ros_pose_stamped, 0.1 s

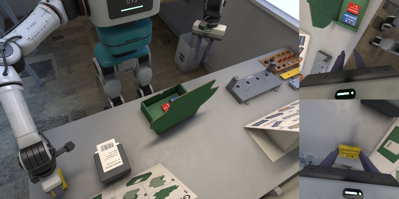R 552 -532 37, 3 -21 -98, 99 14 0, 82. L 383 256 212, 14 1 -99, -84 -53 -12, 35. Base. Camera 777 -290 749, -46 31 -83, 49 87 6
right_pose: {position: {x: 0.5524, y: -0.5317, z: 0.0369}, orientation: {x: 0.651, y: 0.752, z: -0.068, w: 0.078}}
right_gripper: {position: 0.0821}
left_pose: {position: {x: 0.3825, y: 0.2565, z: 0.2118}, orientation: {x: -0.873, y: 0.483, z: -0.059, w: 0.038}}
left_gripper: {position: 0.0355}
base: {forward: 0.0000, left: 0.0000, turn_left: 0.000}

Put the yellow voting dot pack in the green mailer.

right_pose: {position: {x: 0.5482, y: -0.5145, z: 0.0919}, orientation: {x: 0.652, y: 0.751, z: -0.068, w: 0.077}}
right_gripper: {position: 0.0721}
left_pose: {position: {x: 0.3818, y: 0.2569, z: 0.2114}, orientation: {x: -0.873, y: 0.483, z: -0.060, w: 0.038}}
